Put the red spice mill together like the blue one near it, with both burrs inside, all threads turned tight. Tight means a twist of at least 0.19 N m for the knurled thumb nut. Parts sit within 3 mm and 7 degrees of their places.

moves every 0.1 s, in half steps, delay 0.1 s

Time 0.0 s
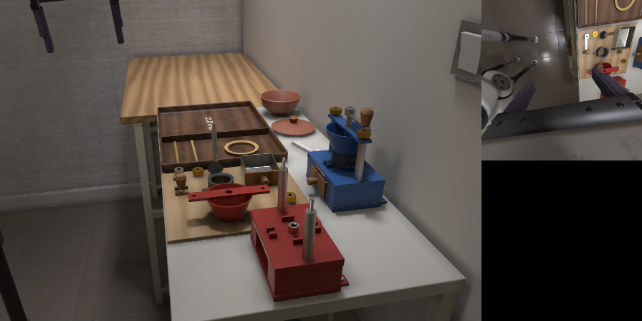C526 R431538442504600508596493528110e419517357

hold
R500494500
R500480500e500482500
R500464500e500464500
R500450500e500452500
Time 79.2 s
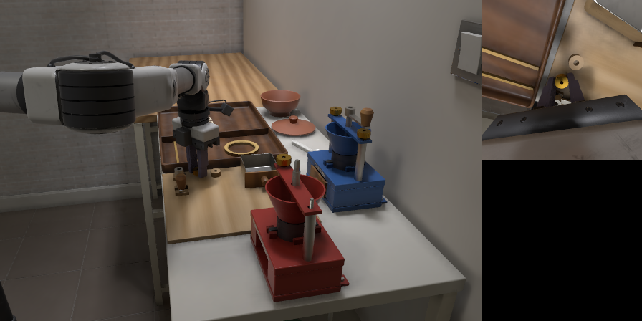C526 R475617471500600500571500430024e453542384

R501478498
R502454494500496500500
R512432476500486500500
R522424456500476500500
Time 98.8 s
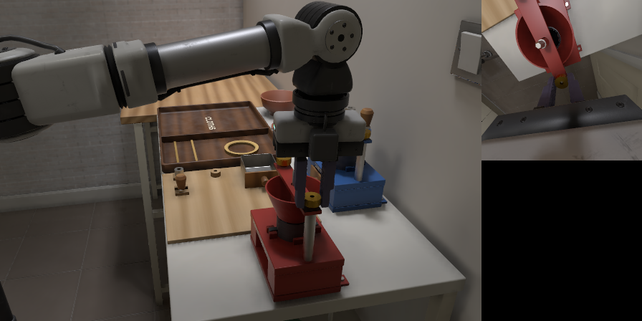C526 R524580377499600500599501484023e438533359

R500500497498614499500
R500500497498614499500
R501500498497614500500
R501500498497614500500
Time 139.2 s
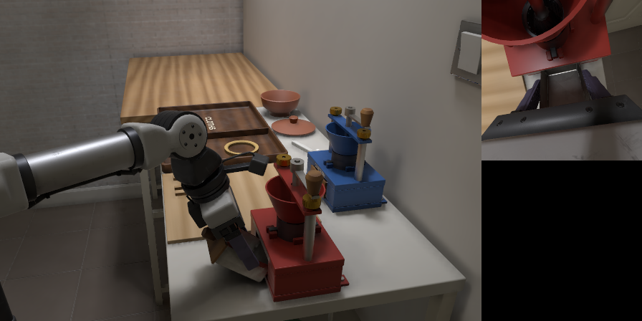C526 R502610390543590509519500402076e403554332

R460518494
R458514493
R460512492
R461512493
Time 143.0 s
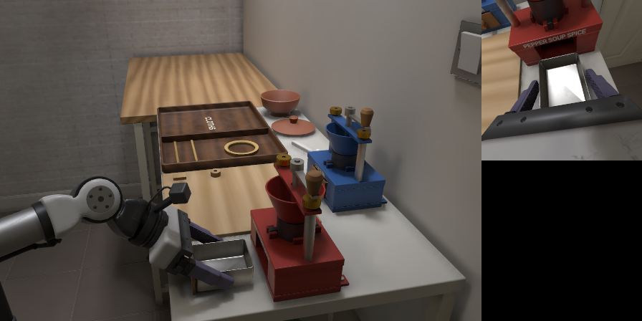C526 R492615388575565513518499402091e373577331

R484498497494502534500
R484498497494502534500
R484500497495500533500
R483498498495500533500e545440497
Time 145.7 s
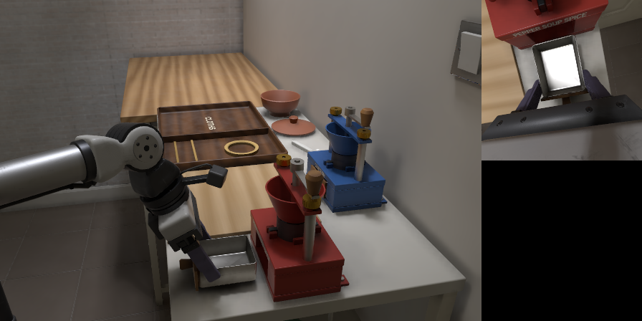C526 R488612387541591508518500402076e392554329

R510494501
R506496500
R503498500
hold
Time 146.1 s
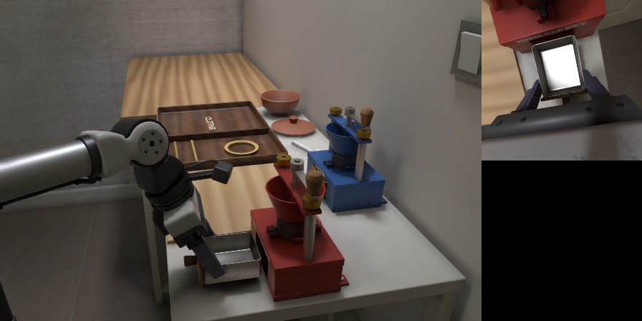C526 R489611387541591508518500402076e393554329

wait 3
R504500501
R509500502497498500500
R513500503
R511498502
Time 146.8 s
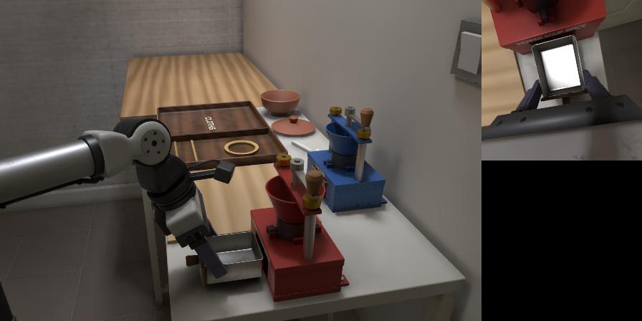C526 R490611388541591507519499402076e395554329

R511498502
R510500501
R507500501
hold
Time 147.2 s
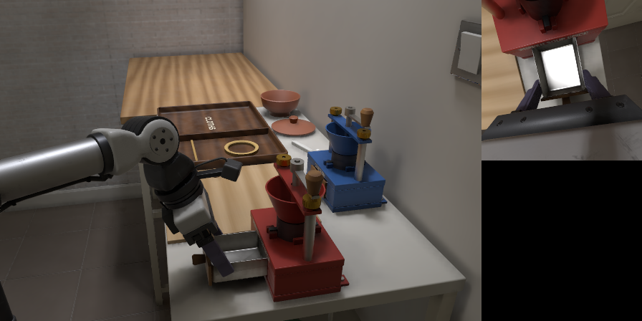C526 R493611388541591507519499402076e397554330

hold
hold
R514500502
R530500505
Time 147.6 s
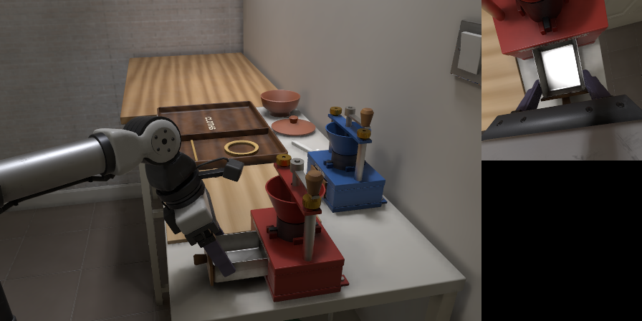C526 R494611388541591507519499402076e397554330

R542502510
R545502509
R543500508
R536500507
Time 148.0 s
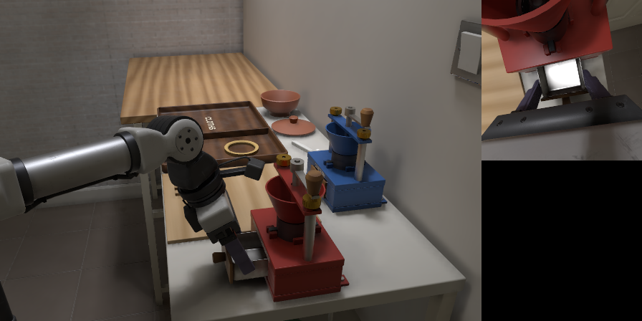C526 R503611390541591507519499402076e405554333

R522500506
hold
hold
R498500499
hold
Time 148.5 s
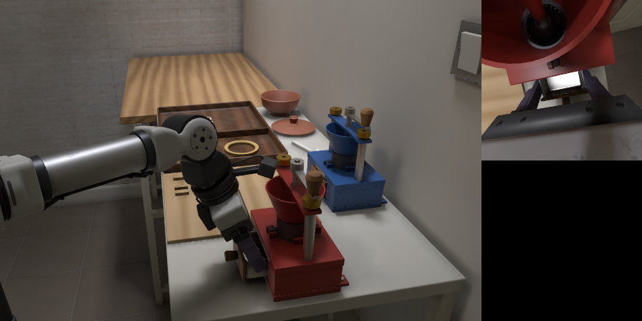C526 R505611391541591507519499402076e408554334

hold
R500500500500498500520
hold
hold
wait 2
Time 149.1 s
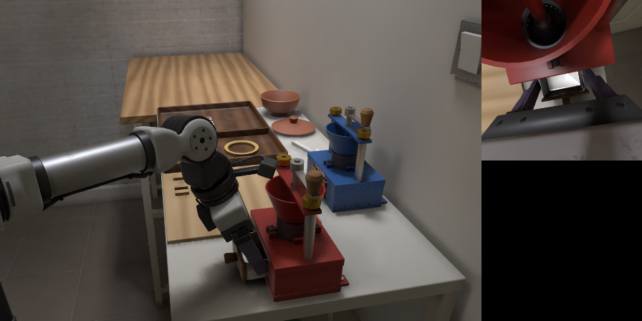C526 R505611391541591507520499402096e408554334

hold
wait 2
R489500498
R476500495
R463500491
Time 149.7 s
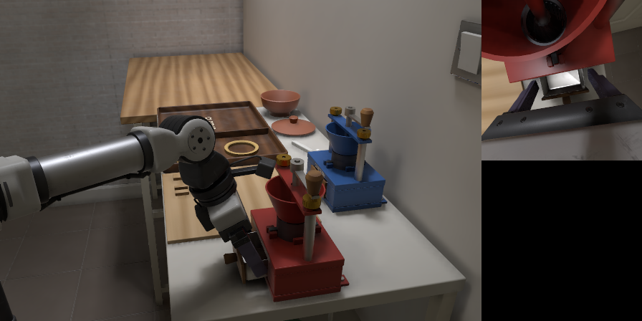C526 R503611390541591507519499402096e406554333

R457500492
R461500493
R470500495
R484500497
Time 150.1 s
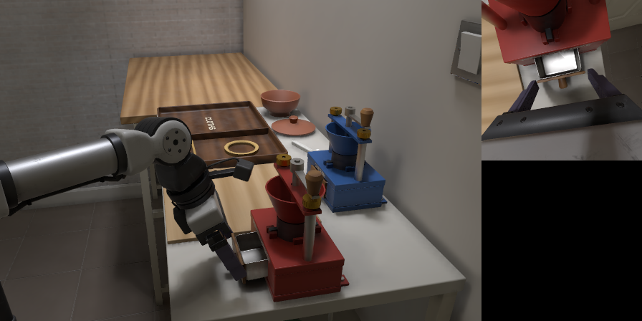C526 R495611389541591507520499402096e399554331

hold
hold
R502500501500500500466
hold
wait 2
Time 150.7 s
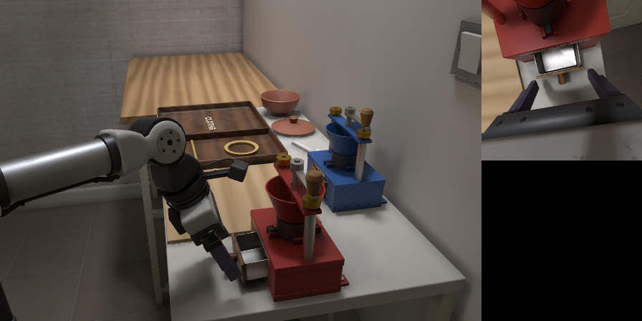C526 R495611389541591507520499402096e398554330

hold
hold
hold
hold
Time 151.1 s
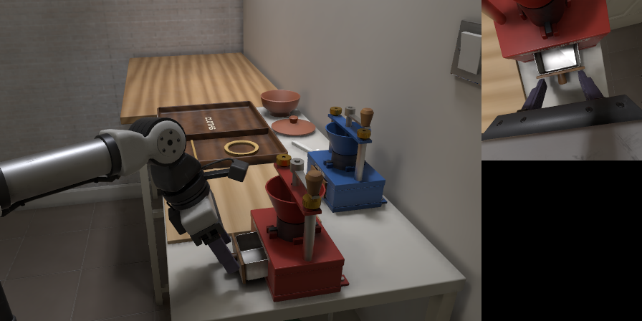C526 R495611389541591507519499402062e398554330

R503500500
R516500503
R530500505
R539500507
R539500507
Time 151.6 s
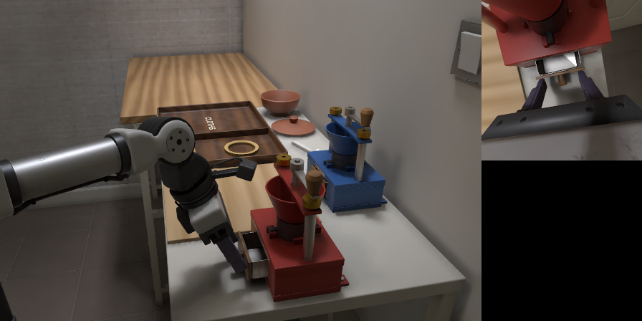C526 R500611389541591507520499402062e403554332

R530500505
R520500504
R511500502
hold
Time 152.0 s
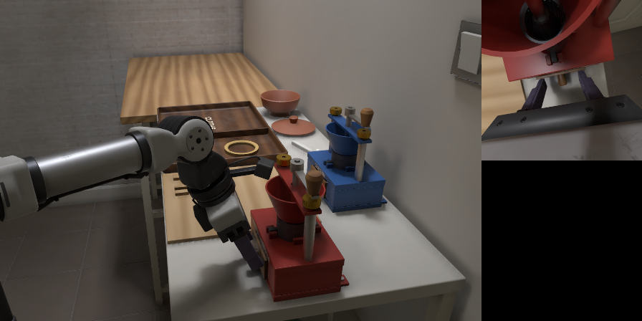C526 R504611390541591507519499402062e407554334

hold
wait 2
R484490497
R466476494
R450448494
